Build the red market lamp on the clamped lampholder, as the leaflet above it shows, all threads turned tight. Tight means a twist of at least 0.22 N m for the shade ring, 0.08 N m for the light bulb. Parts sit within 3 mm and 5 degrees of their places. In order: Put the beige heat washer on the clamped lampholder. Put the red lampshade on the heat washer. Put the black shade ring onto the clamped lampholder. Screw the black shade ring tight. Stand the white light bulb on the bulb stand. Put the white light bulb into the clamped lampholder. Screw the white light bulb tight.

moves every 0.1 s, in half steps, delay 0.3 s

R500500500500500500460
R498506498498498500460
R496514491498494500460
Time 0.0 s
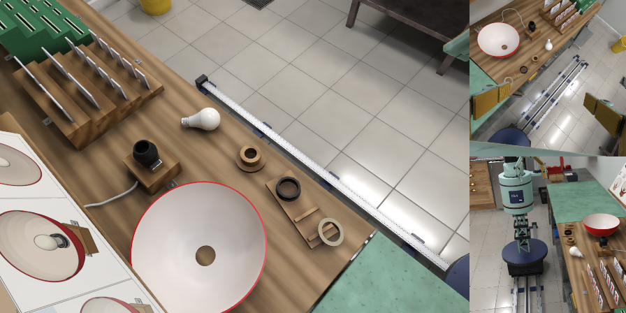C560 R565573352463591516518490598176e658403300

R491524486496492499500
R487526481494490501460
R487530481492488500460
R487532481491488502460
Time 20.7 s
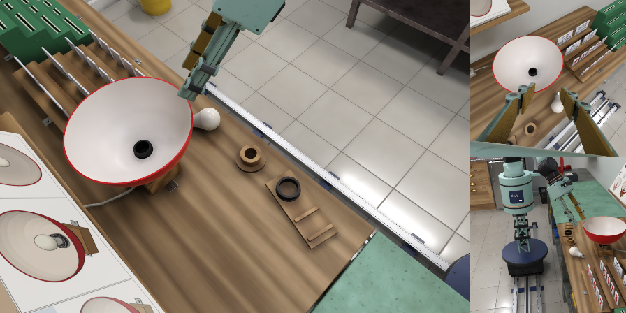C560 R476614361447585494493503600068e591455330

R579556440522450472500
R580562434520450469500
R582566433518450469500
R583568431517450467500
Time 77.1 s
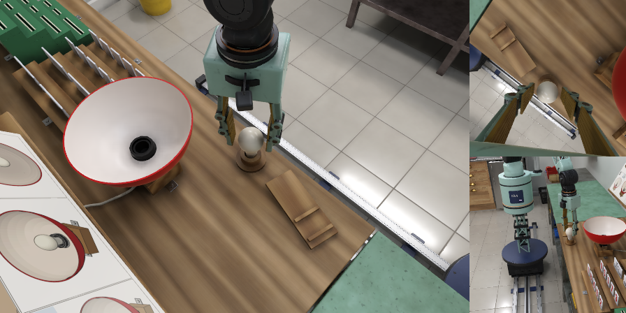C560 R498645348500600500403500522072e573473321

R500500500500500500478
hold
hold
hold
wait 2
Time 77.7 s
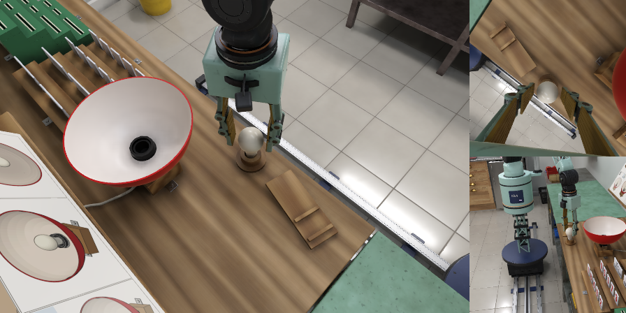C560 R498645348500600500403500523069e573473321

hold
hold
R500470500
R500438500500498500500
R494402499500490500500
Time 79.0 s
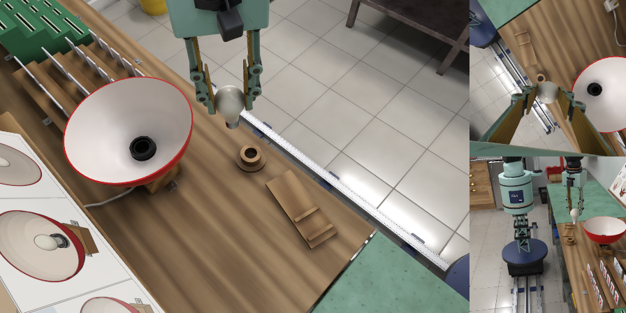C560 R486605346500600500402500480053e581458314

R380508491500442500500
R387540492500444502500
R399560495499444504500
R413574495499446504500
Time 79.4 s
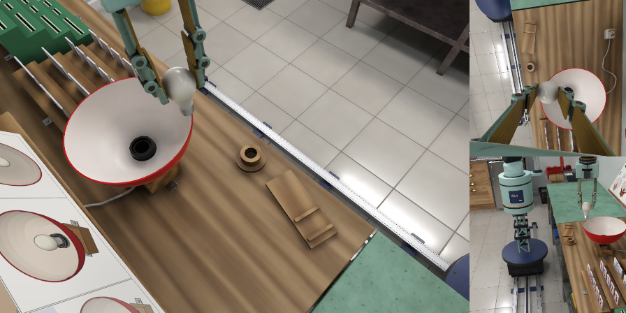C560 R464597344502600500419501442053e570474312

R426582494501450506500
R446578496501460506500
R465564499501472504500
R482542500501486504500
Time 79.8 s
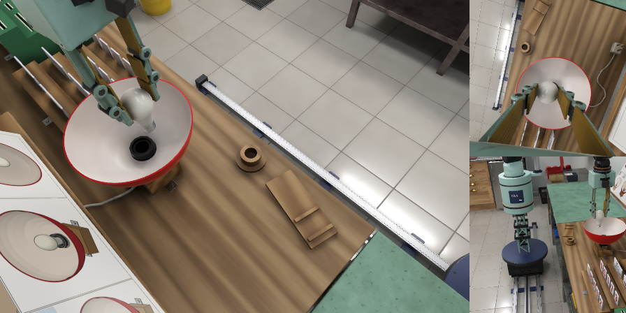C560 R447610343502600499446501416053e556502313

hold
hold
hold
hold
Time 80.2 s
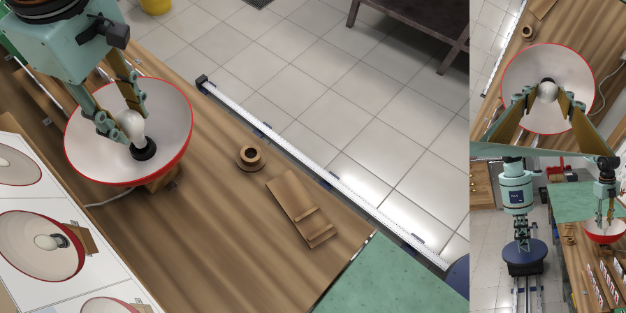C560 R442619343501600500458500409053e553512313

hold
R498502502
R498508502
R498512502
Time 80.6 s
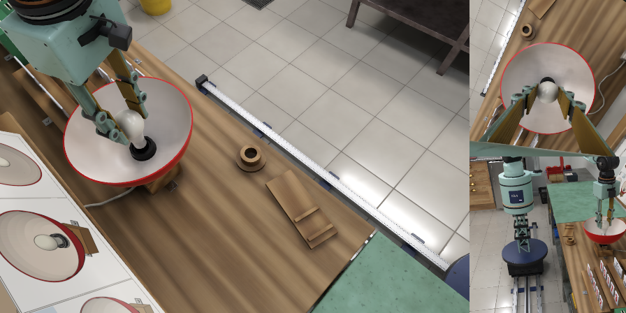C560 R442619343500600500458500409053e554510312

R500512502
R500510500
R500512500
R498512500
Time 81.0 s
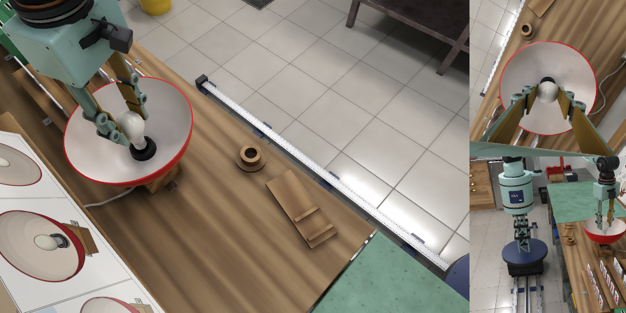C560 R442621343500600500458500409053e553512313

R500514500
R500512500
R500512500
R500510500
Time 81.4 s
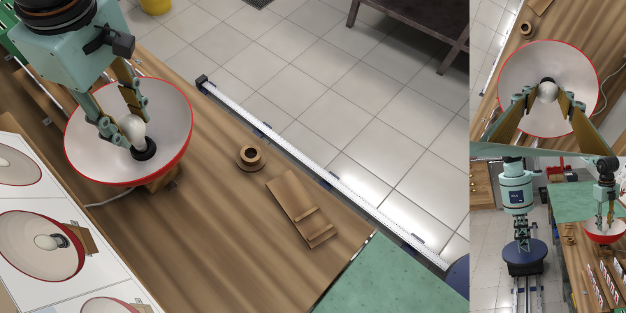C560 R442623343500600500458500409053e553513313

hold
R500500500
hold
hold
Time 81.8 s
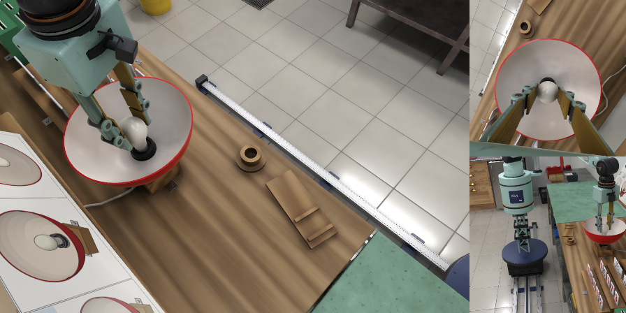C560 R442625343500600500457500409052e553513313

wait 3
R500500500500534500500
R500500500500568500500
R498500500500584500500
R498500500500584500500
R498500500500584500500
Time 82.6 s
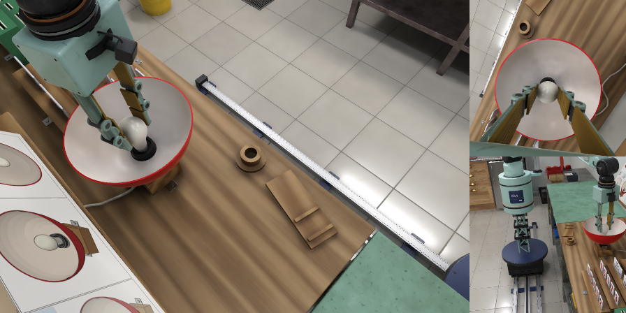C560 R442625343500600500444500417052e553513313

R498500502500584500500
R498500502500584500500
R498500502500586500500
R498500502500586500500
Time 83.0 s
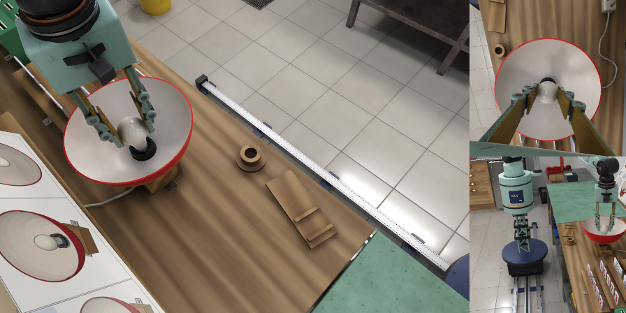C560 R442625343500600500410500456052e553514313

R498500502500584500500
R498500502500584500500
R498500502500584500500
R498500502500586500500
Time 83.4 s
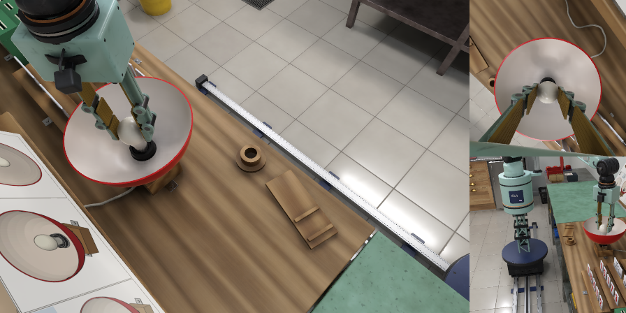C560 R441625343500600500401500516052e552514313

R500500502500586500500
R500500502500584500500
R499500504500584500500
R500500502500584500500
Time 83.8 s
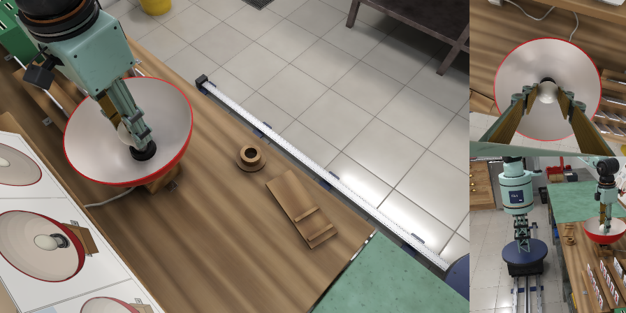C560 R441625343500600500434500575052e552514313

R500500502500580500500
R500500502500552500500
hold
hold
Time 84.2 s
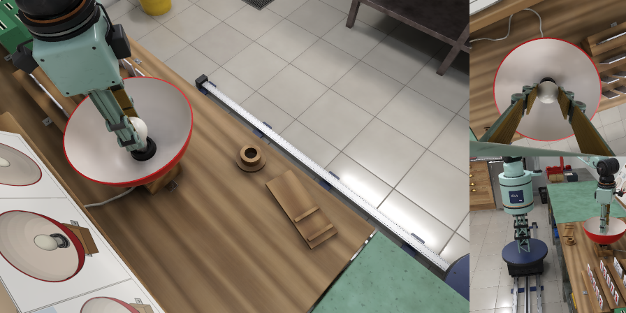C560 R441625343500600500488500599052e552514313

hold
R500500502500498500510
R500500502500496500500
R500500502502484500500
R500500502500466500500
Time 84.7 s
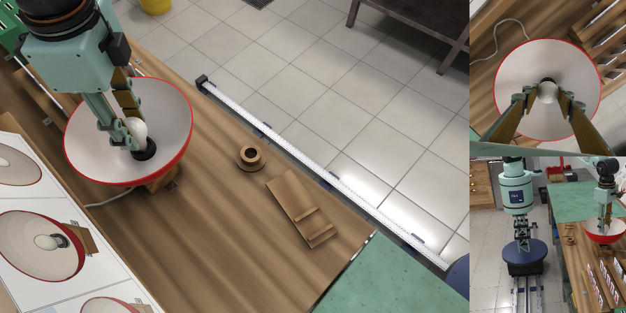C560 R441625343500600500504500600052e552514313

R500500500500442500500
R500500500500424500500
R500500500500414500500
R500498500500414500500
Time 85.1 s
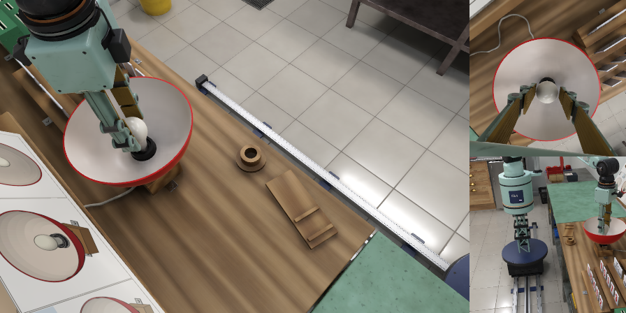C560 R441625344500600500481500598063e552514313

R500500500500414500500
R502500500500412500500
R500500500500412500500
R500502500500414500500
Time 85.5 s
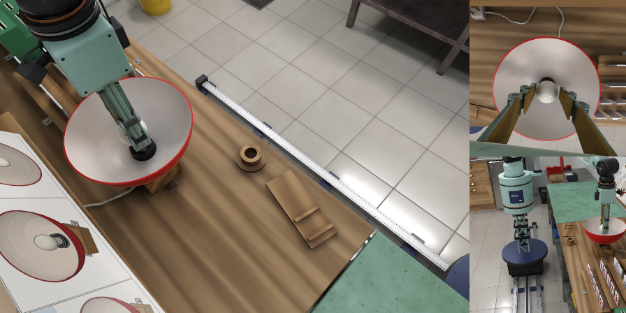C560 R441625343500600500428500569063e552514313

R500500500500414500500
R502500500500412500500
R500500500500414500500
R500500500500414500500
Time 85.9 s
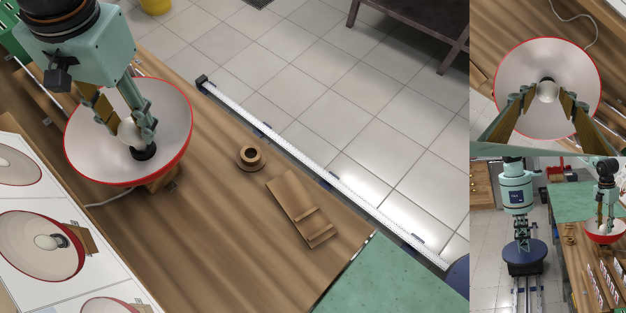C560 R441625343500600500401500514063e553514313

R500500500500414500500
R502500500500412500500
R500500500500412500500
R500500500500414500500
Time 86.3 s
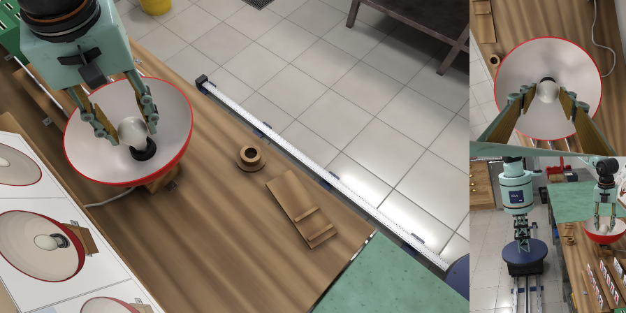C560 R441625343500600500408500461063e553513313

R500500500500414500500
R500500500500414500500
R500500500500412500500
R500500500500412500500
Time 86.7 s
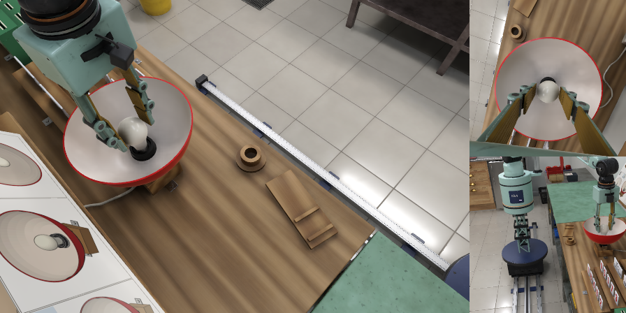C560 R442625343500600500455499410063e553513313

R500500500500414500500
R500500500500414500500
R500502500500414500500
R500500500500414500500
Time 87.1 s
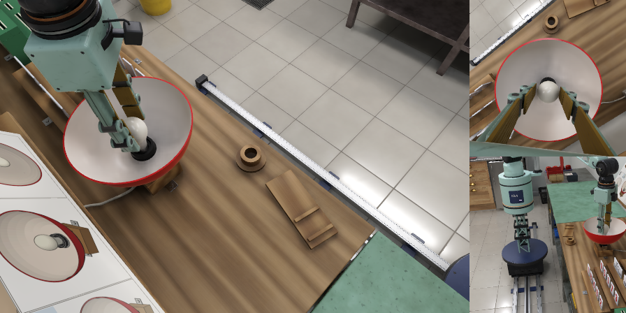C560 R442625343500600499516499401063e553514313

R500500500502414500500
R500500500502412500500
R500498500500412500500
R500500500500414500500
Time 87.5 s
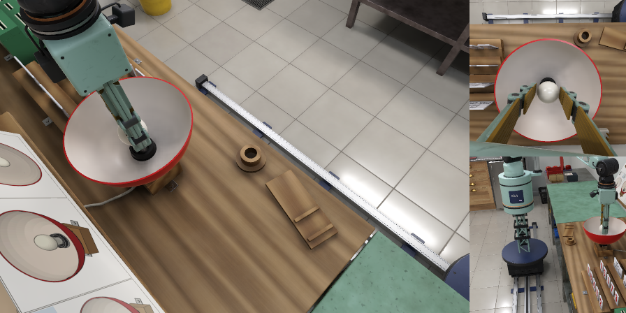C560 R442625343500600500571500429063e552514313

R500502500500414500500
R500500498500412500500
R500500500500412500500
R500500500500414500500
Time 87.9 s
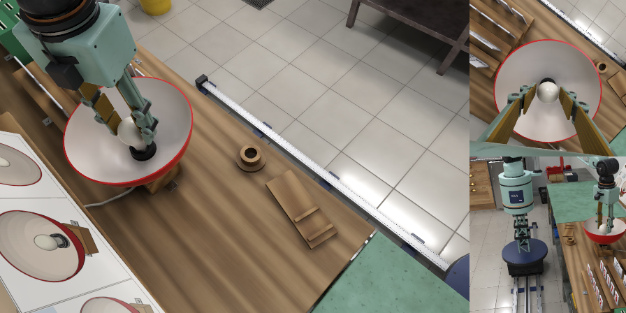C560 R442625343500600500599500484063e552514313

R500498500500414500500
R500500500500414500500
R500500500500412500500
R500500500500418500500
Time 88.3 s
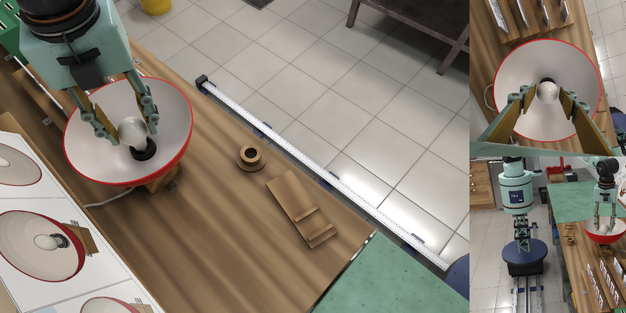C560 R442625343500600500589500545063e552514313

R500500500500448500500
hold
R500500500500498500500
hold
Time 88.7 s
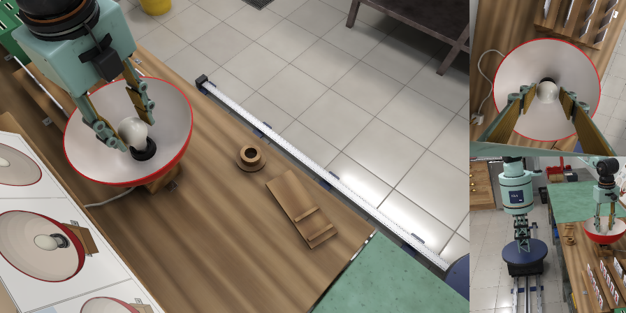C560 R442625343500600500554500584063e552514313

hold
R500500500500502500487
R500500500500504500500
R500500500500516500500
R500500500500532500500
R502500502500556500500
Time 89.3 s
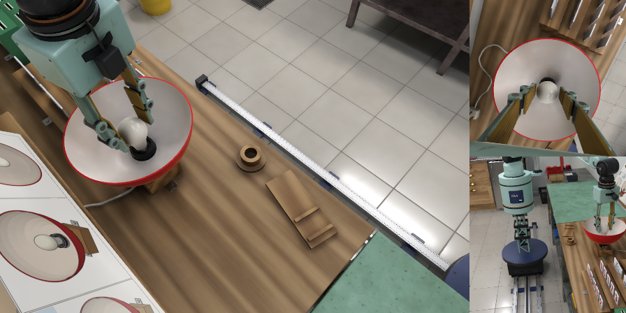C560 R442625343500600500553500585063e552514313

R502500502500576500500
R502500502500586500500
R502500502500588500500
R500500502500588500500
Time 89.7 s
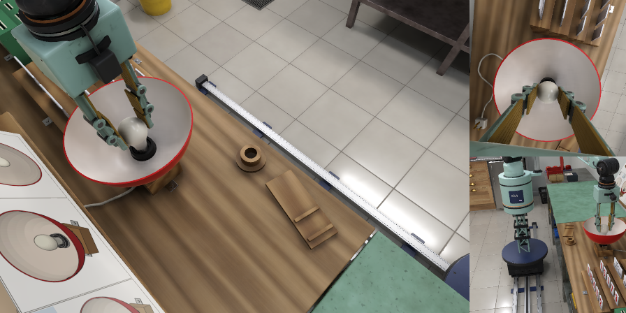C560 R441625343500600500575500566052e552514313

R500500502500588500500
R500500502500588500500
R500502502500588500500
R500502502500588500500
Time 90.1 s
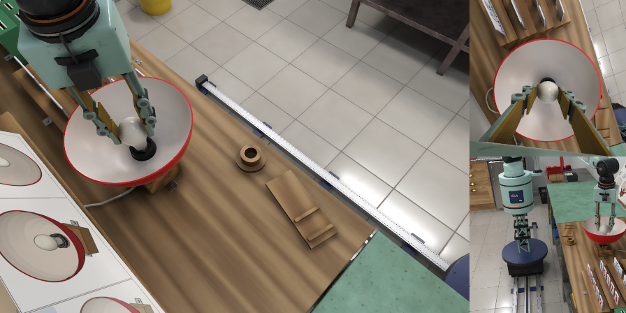C560 R442625343500600500598500517052e552514313

R500502502500588500500
R500502502500588500500
R500502502500588500500
R500502502500588500500
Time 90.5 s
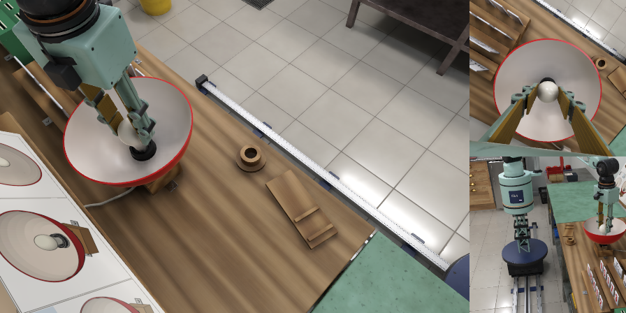C560 R442625343500600500586500449052e552514313

R500502502500588500500
R500502502500588500500
R500502502500588500500
R500502502500588500500
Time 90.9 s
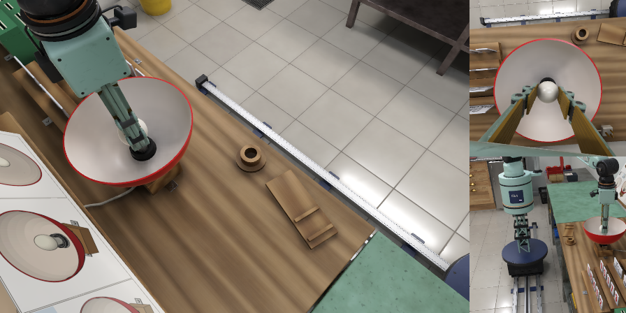C560 R442625343500600500540500408052e553514313

R500502502500588500500
R500502502500586500500
R500502502500586500500
R499502504500588500500
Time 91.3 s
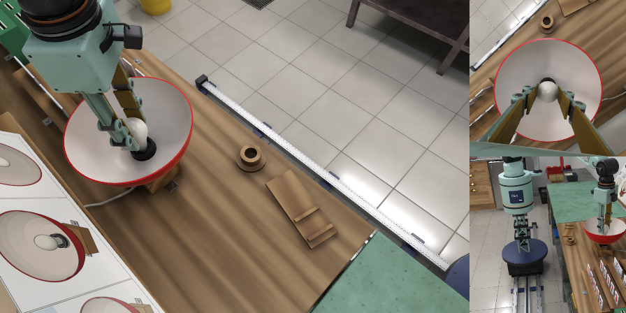C560 R442625343500600500479500402052e553514313

R499502504500588500500
R499502504500588500500
R499502504500588500500
R499502504500588500500
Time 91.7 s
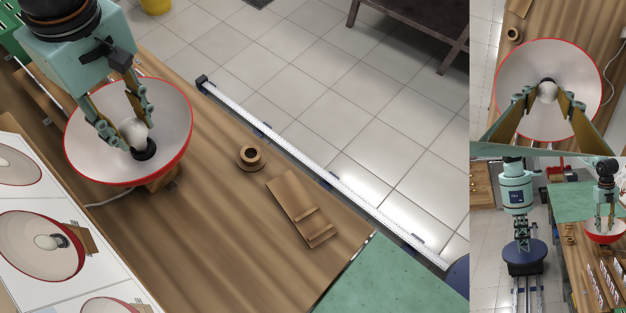C560 R442625343500600500426500433052e553514313

R499502504500588500500
R499502504500588500500
R501502504500588500500
R501502504500588500500
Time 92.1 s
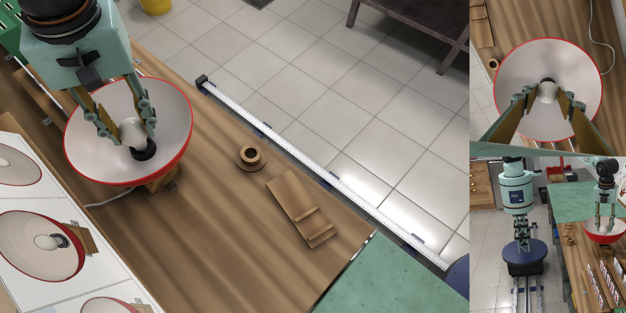C560 R442625343500600500401500489052e553514313

R501502504500588500500
R501502504500588500500
R501502504500588500500
R501502504500588500500
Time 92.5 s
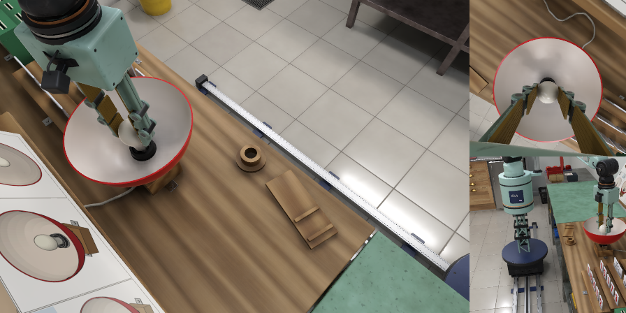C560 R441626343499600500413500549052e553513313

R502502502500586498500
R502502502500588498500
R502502502500582500500
R501502504500554500500
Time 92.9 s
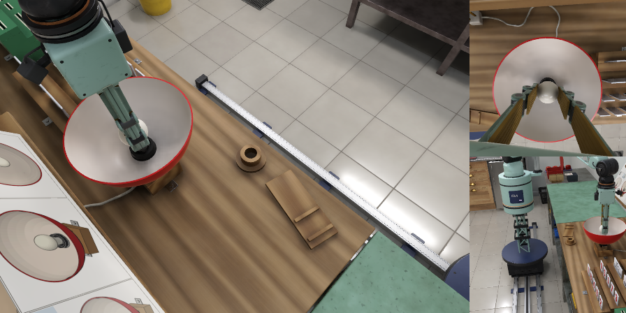C560 R441626343499600500458500591052e553513313

hold
hold
hold
R500500500
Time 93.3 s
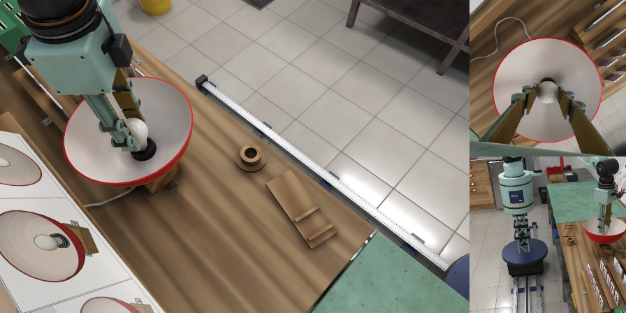C560 R441626343500600500504500600052e552514313

hold
hold
hold
R500500500
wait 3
R500500502500500500510
R502500502500496500500
R502502502500484500500
R500500500500468500500
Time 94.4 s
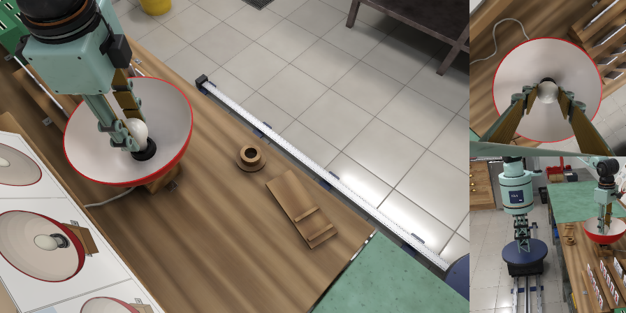C560 R441626343500600500504500600052e552514313

R500500500500444500500
R500500500500424500500
R500500500500414500500
R500500500500414500500
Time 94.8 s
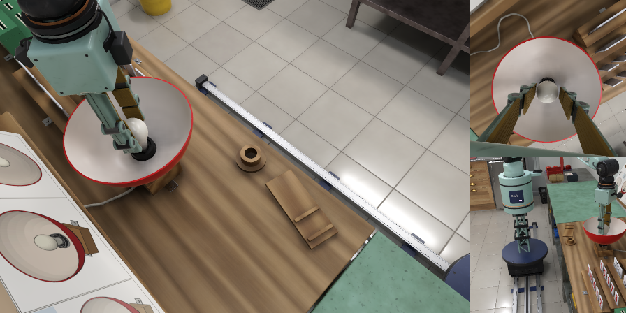C560 R442626343500600500482500598063e552514313

R500500500500414500500
R502500500500414500500
R500502500500412500500
R500500500500412500500
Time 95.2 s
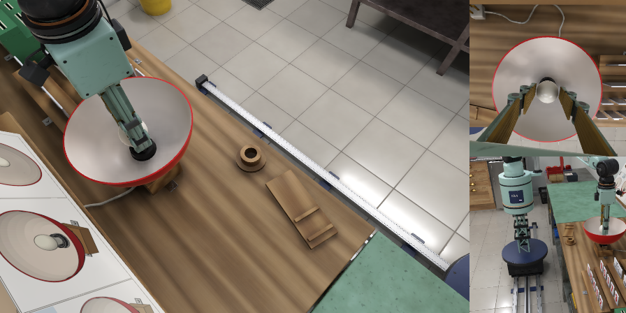C560 R442626343500600500428500570063e553514313

R500500500500414500500
R502500500500414500500
R502500500500414500500
R500500500500414500500
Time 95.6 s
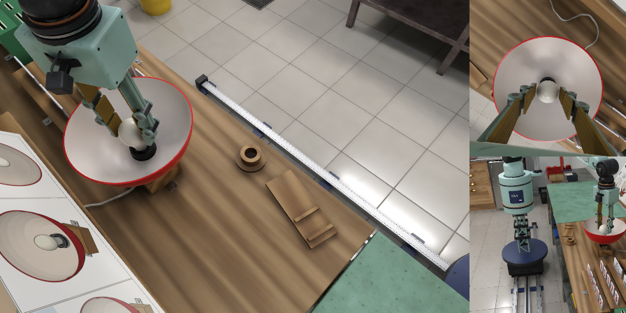C560 R442626343500600500401500514063e553514313

R500500500500412500500
R500500500500412500500
R500500500500414500500
R500500500500414500500
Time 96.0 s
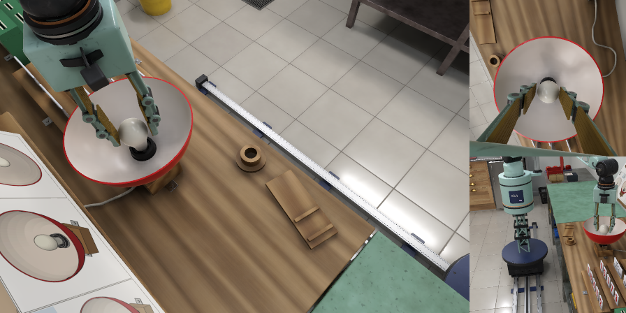C560 R442626343500600500411500454063e553513313

R500500500500412500500
R500500500500412500500
R500500500500414500500
R500502500500414500500
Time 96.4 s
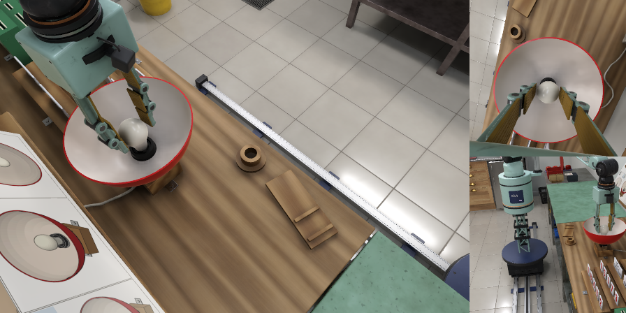C560 R442626343500600500455500411063e553514313

R500500500500414500500
R500500500500412500500
R500500500500412500500
R500500500502414500500
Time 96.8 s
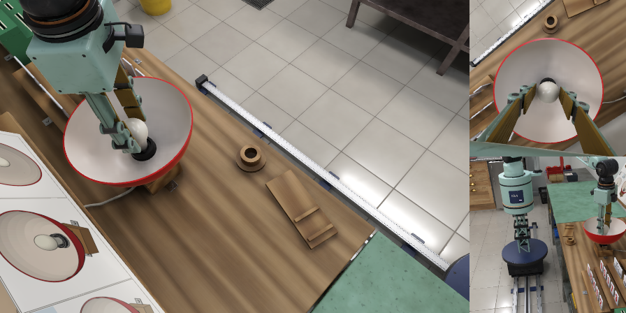C560 R442626343500600499516499401063e553514313

R500500500502414500500
R500500498500414500500
R500500500500414500500
R500500500500414500500
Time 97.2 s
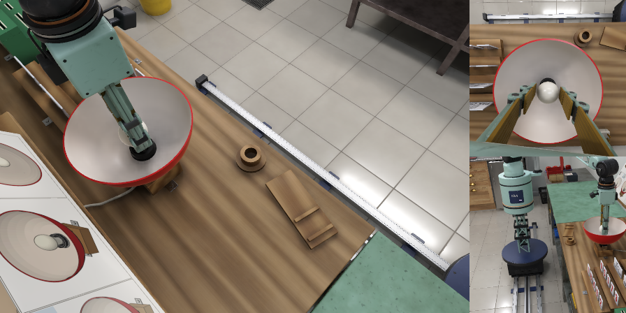C560 R442626343500600500571500429063e553514313

R500500500500412500500
R500500500500412500500
R500500500500414500500
R500498500500414500500
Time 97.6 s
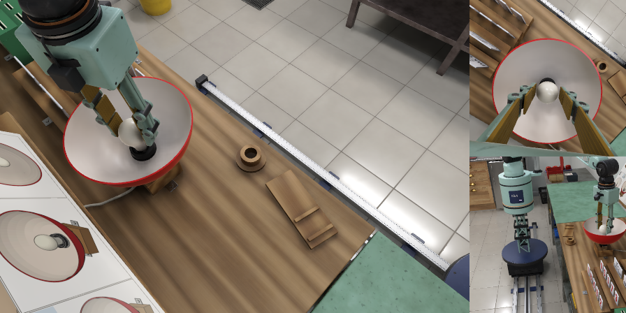C560 R442626343500600500599500484063e553514313

R500500500500414500500
R500500500500412500500
R500500500500414500500
R500500500500418500500
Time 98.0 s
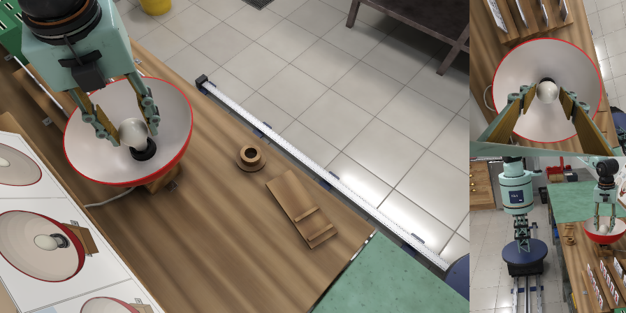C560 R442626343500600500590500544063e553514313

R500500500500448500500
R500500500500480500500
hold
hold
